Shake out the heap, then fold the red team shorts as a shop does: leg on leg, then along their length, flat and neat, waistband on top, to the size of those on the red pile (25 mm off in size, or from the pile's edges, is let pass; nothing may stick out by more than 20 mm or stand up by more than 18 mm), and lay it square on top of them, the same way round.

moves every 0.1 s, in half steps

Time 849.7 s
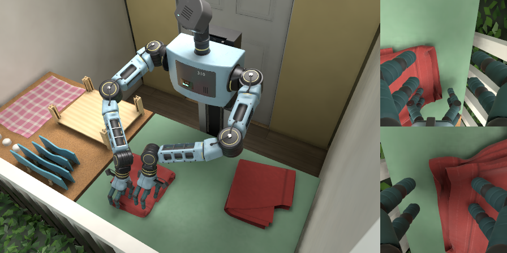C547 R402808428480592467547539580064t519460631i519540631m481541631r481460632e399722513 L437784414480592466453461421064t519540631i519460631m481460631r481540631e524722435

hold
hold
R500500500499500499500
R499502499
R497502497
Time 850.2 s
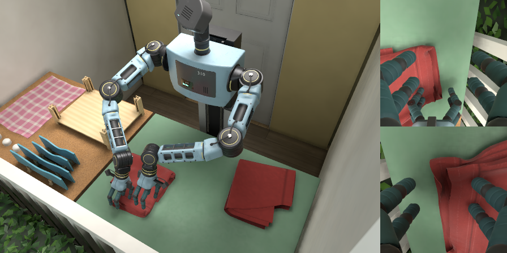C547 R402809428480592467547539579064t519460631i519540631m481541631r481460632e399722513 L437784414480592466453461421064t519540631i519460631m481460631r481540631e524722435

R497500494
R496500493
R496498490
R496498490
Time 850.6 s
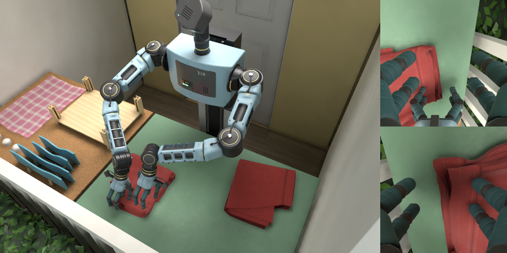C547 R401809426481592467547539579065t519460631i519540631m481541631r481460632e400723512 L437784414480592466453461421064t519540631i519460631m481460631r481540631e524722435

R496498493
hold
R499500499m500499500
hold
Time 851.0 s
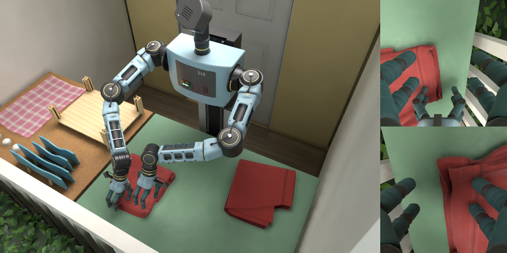C547 R401809425481592466547539579065t519460631i519541631m481541631r481460632e401723512 L437784414480592466453461421064t519541631i519460631m481460631r481540631e524722435

hold
hold
R499498499
R497498497499500501500
R496498493
